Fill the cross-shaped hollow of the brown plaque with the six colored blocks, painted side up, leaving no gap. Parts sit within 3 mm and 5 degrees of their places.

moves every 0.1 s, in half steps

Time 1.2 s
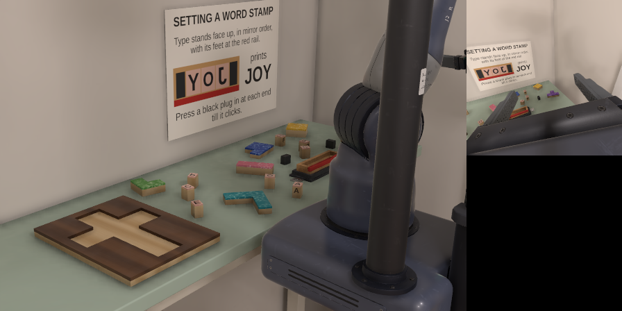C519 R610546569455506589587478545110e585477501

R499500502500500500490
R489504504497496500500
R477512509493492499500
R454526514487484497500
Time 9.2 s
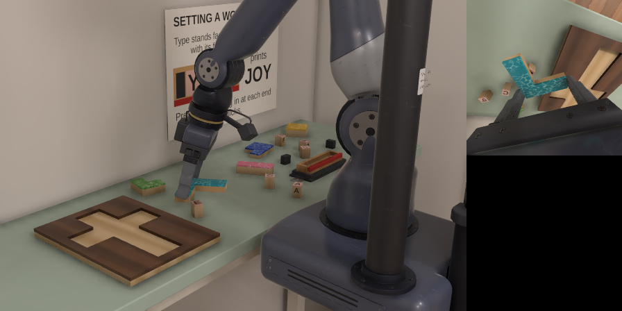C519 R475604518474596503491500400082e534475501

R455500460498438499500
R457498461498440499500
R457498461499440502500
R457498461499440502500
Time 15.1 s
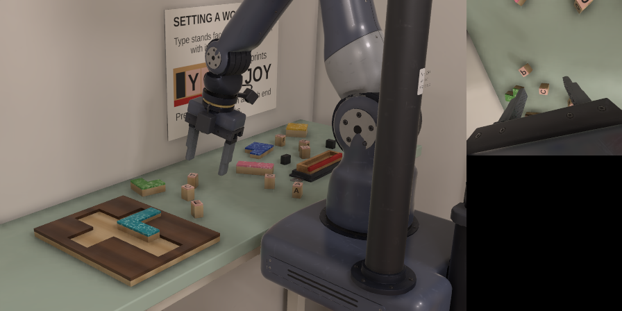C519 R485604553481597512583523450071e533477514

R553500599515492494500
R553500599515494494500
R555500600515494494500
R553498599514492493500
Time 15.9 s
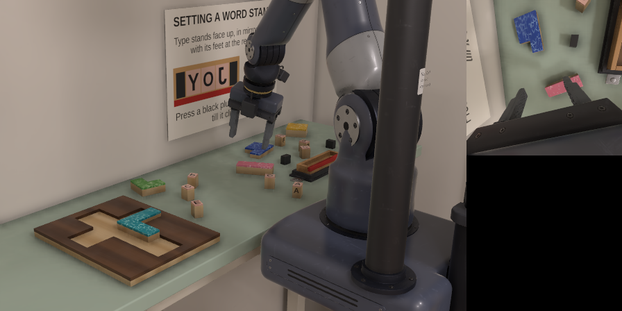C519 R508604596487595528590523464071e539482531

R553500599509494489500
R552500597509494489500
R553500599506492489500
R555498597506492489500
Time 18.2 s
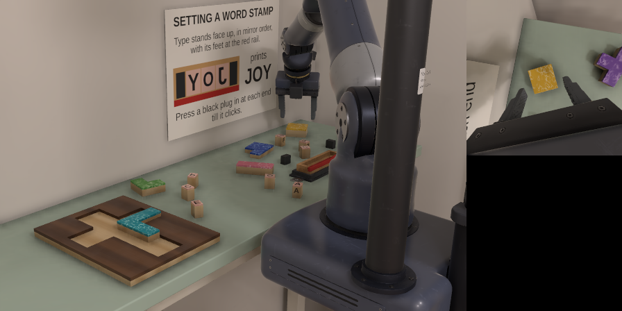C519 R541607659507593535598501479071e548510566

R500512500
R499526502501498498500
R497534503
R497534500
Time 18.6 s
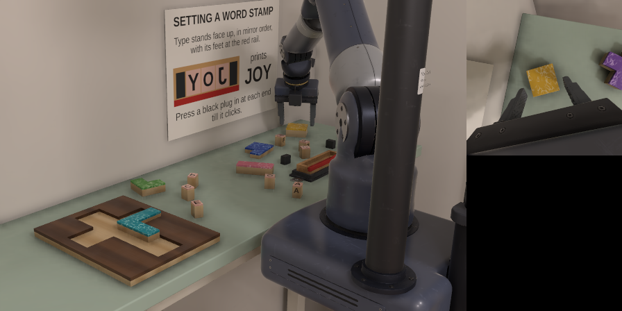C519 R541612660507593536598500480071e547512567

R498528499502500501500
R500518497
R501510498
R501504498
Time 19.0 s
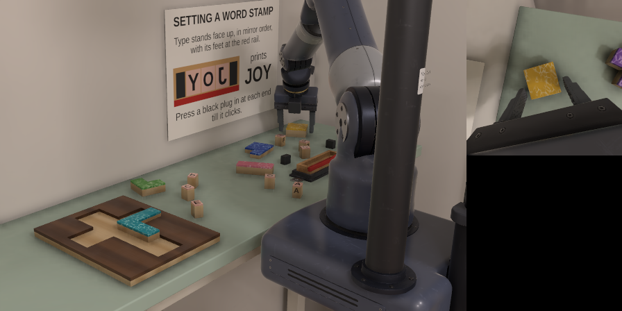C519 R541617660507593536598500480071e547515569

R501500498
R500500497500500500476
hold
R501498498
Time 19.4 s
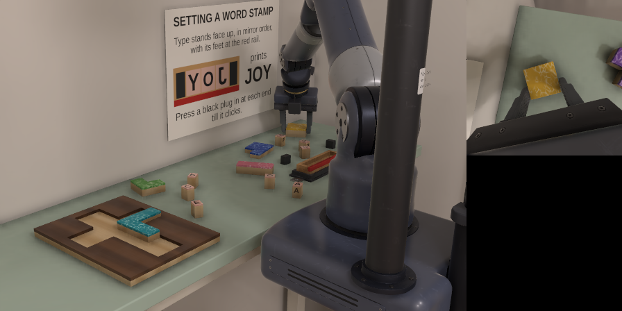C519 R541618660507593536598500480055e547515569

hold
hold
hold
hold
R500498497500500500504
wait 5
R501476498
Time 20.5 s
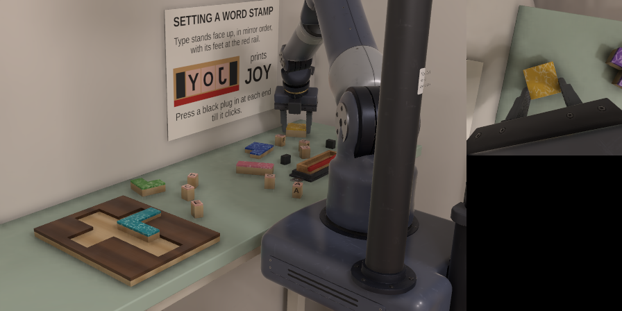C519 R541617660507593536598500480054e547515569

R500454497
R495442488500498500500
R485448474500494500500
R470456457500490500500
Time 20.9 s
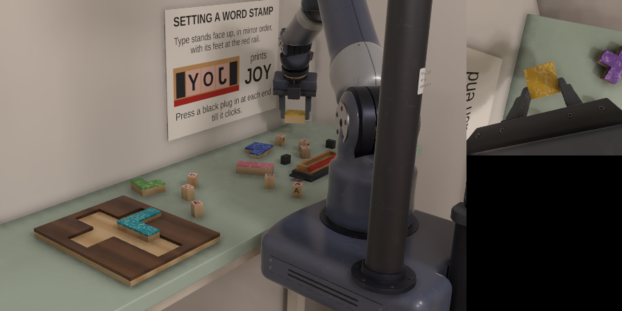C519 R539606656506593536599501483054e547508564

R457470439500488500500
R446484421500484500500
R441494412500482500500
R437498406500482500500
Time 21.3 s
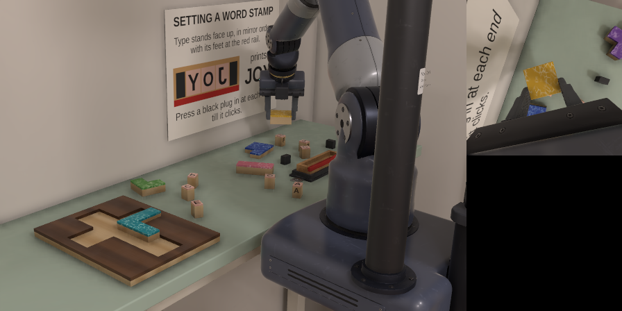C519 R527603639502593537600500495054e543497554

R436498405500482500500
R436498405499480502500
R439500408499480502500
R440500409500482500500
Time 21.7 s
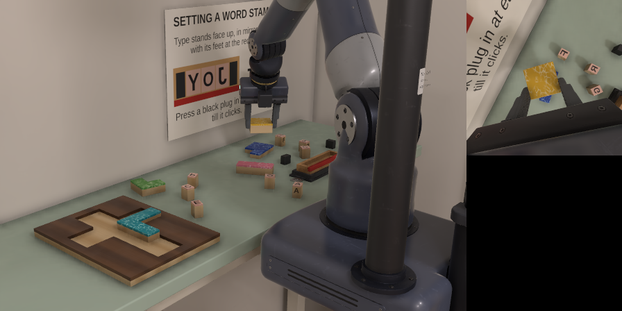C519 R513603619496593537600500509054e538489543

R437500409500482500500
R436498408497480500500
R437498409497480500500
R437500406499482502500
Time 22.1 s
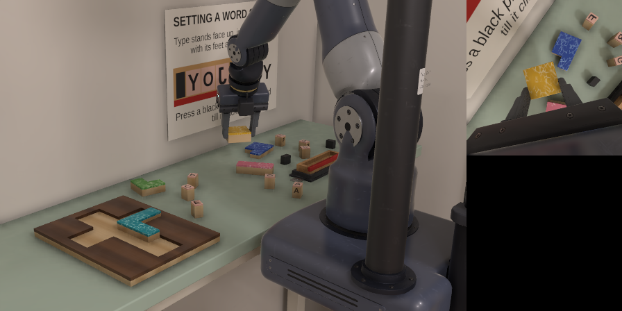C519 R501603602492593536598500522054e534484532

R437500409500482500500
R437500409500480500500
R437500409499480502500
R437498409499480502500
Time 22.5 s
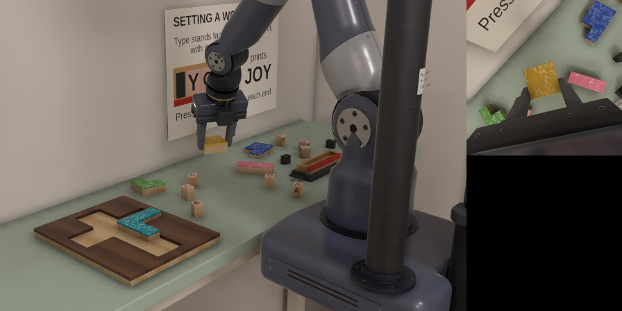C519 R485603580486593534593500537054e530481523

R439498411499482502500
R437500409499482502500
R436500408499480502500
R436500408500480500500
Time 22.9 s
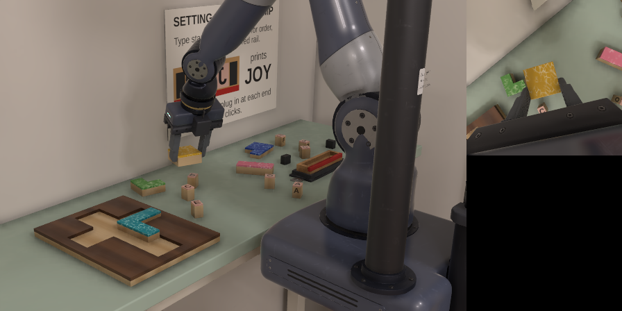C519 R472603560482593532587500550054e525480514

R437500409500482500500
R436500408499482502500
R437498409499480502500
R437498409499480502500
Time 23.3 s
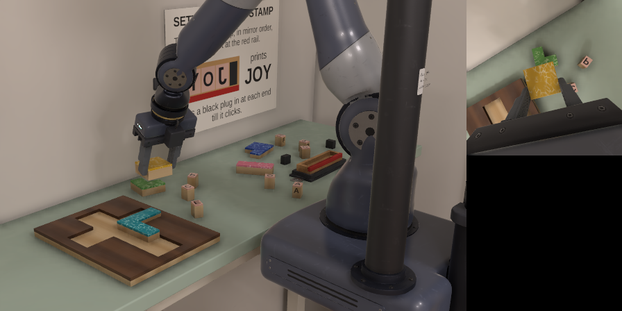C519 R458603540477593529579500561054e520480507

R436500408497480500500
R436500408498480499500
R438500412500482500500
R446502421499484502500
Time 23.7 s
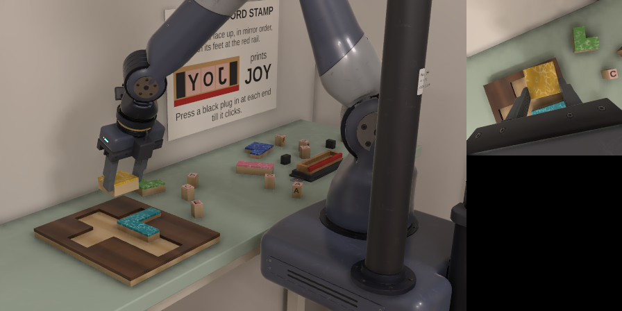C519 R445603520474593526570500572054e514482499

R452504432499486502500
R467512452499490502500
R480520471499494502500
R490524487499496502500
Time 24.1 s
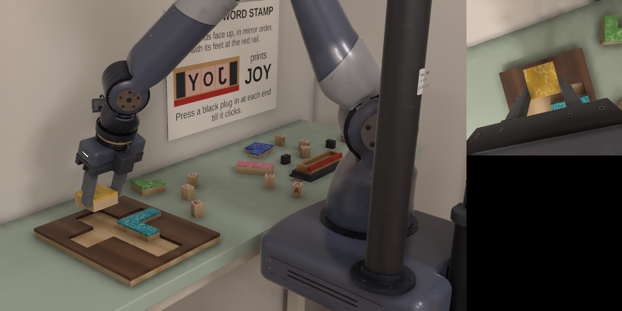C519 R438606511472593524565500576054e508485495

R498522496
R502514501
R503504503
hold
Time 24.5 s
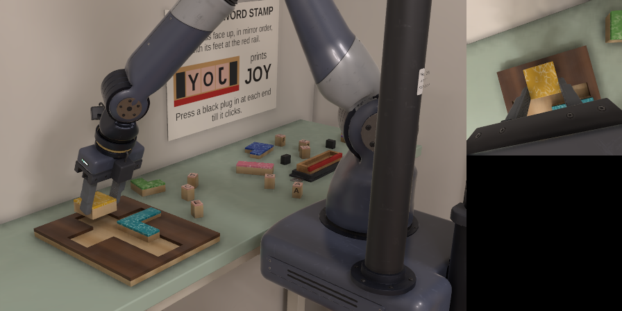C519 R438610511472593523564501577054e506487495

hold
hold
hold
hold
R503500503
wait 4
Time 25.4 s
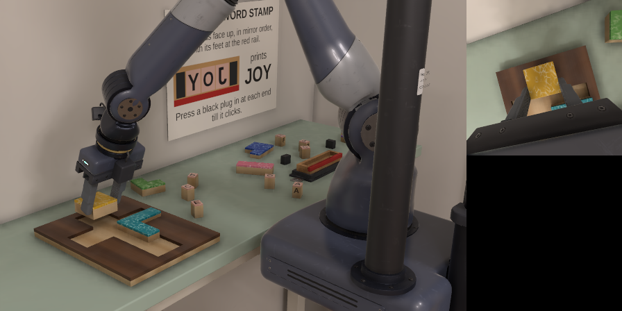C519 R438610511472593523564501577054e506487495

R503502500
R503504500500500497500
R503508500
R503510500500500500500
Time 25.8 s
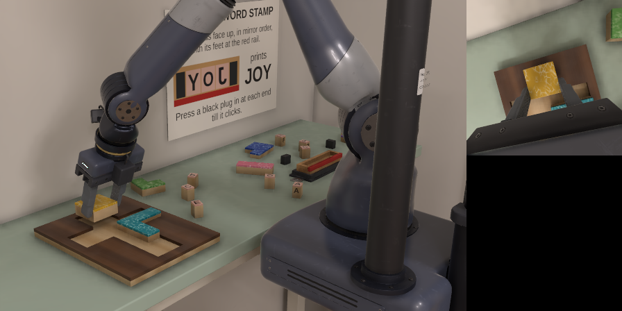C519 R438612511473593523564500577054e505488495

R503510500
R502508501
R502508501
R502508501
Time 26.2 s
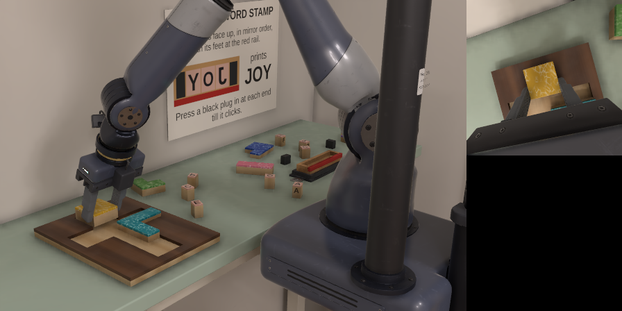C519 R438614511472593523564500577054e503489495

R502506501
R500506503
R502506501
R503498500
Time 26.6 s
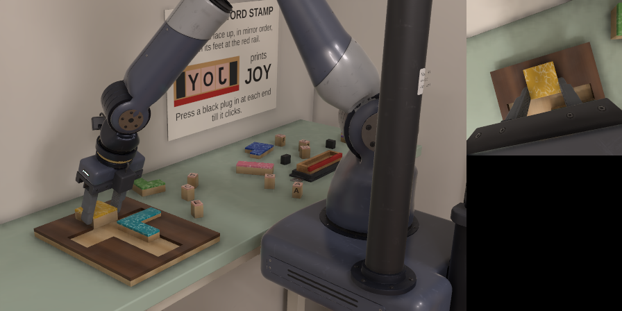C519 R438614511472593523564500577054e502489495

hold
R502498501
hold
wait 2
R502498501500500500510
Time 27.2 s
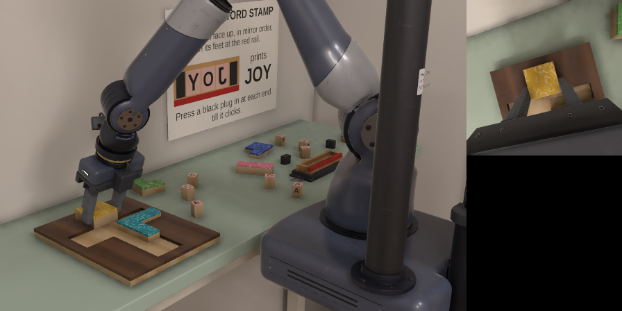C519 R438614511472593523564500577054e502489495

R502500501500500500506
hold
hold
R503496500
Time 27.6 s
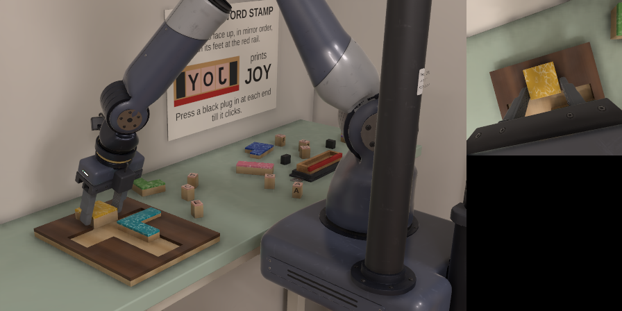C519 R438615511473593523564500577060e502490495

R503484500
R503470503
R511462509497504503500
R519462518495508503540
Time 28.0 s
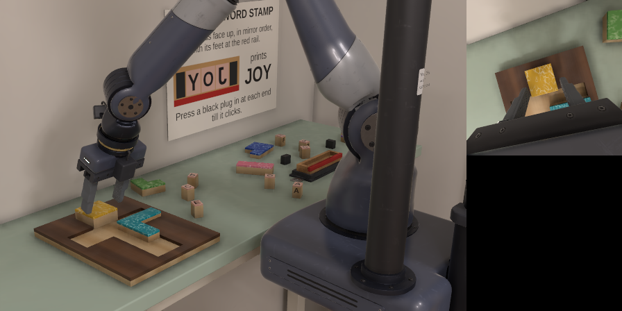C519 R439608512472593523566502575060e506487496

R534468534492512504500
R549478548489518504500
R564488564485524506500
R572494573485528506500
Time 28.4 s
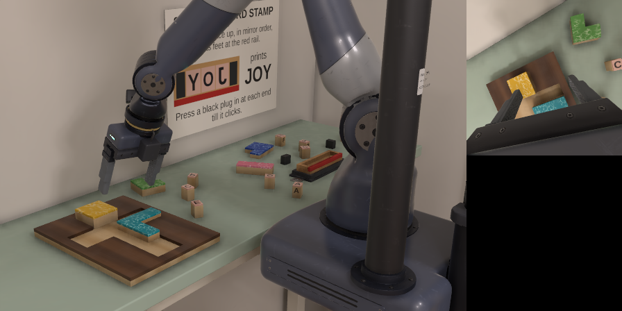C519 R448604521472594519574509566090e516482501

R574498577486528504500
R577500577487530503500
R577500577488530498500
R577498577490530497500
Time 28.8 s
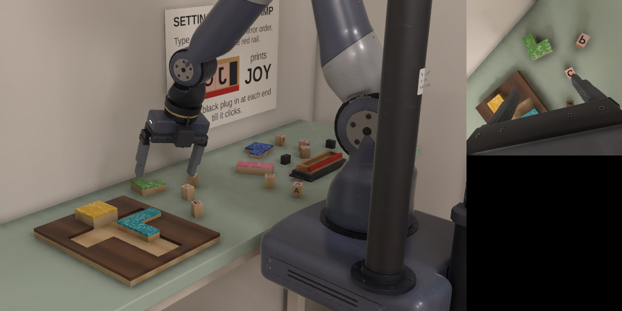C519 R466604540474595515588517544100e524479508

R575500575493530496500
R575500575494532495500
R577498577498534493500
R575498575499532492500
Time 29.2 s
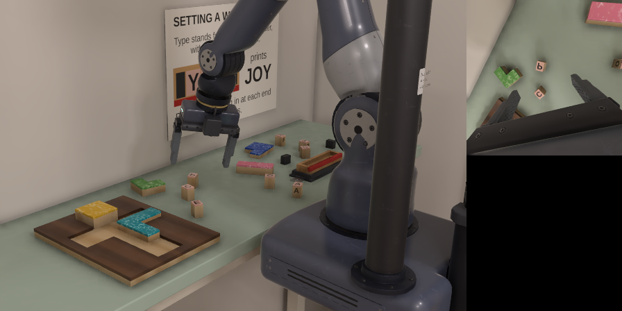C519 R480604555480597516596516524100e531478514

R576502578500532490500
R574504577502534488500
R576506578506534487500
R575510575509532486500
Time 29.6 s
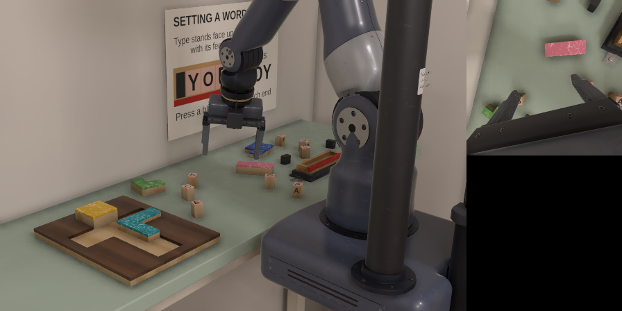C519 R499605573493598521600508497100e534479520

R569512570510530488500
R557510560509526489500
R543508546508520491500
R527504527506512492500
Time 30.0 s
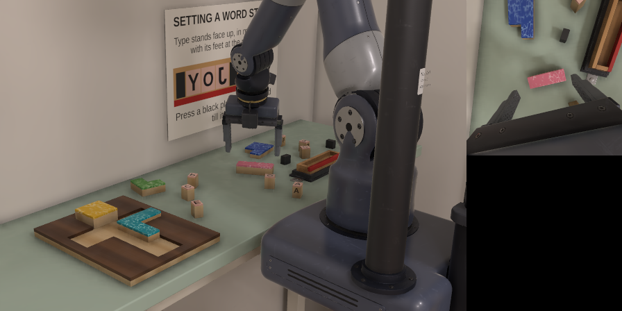C519 R510608584504596526598502481100e534482527

R514502514504506495500
hold
hold
hold
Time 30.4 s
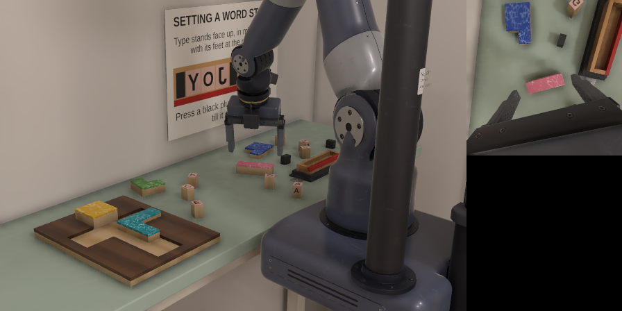C519 R511608585505596527598501479100e534482528

hold
hold
R498500499
hold
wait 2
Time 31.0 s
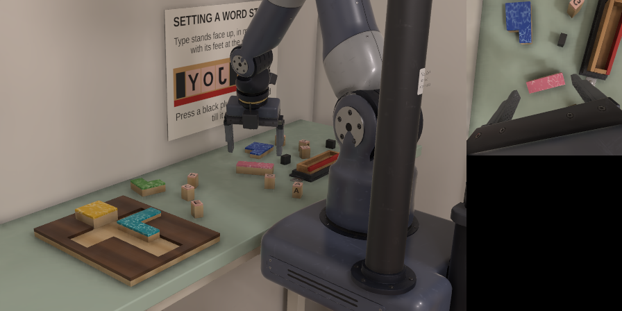C519 R510608585505596527598501479100e534482528

R503512500502502501500
R502524501
R502532501
R502534501
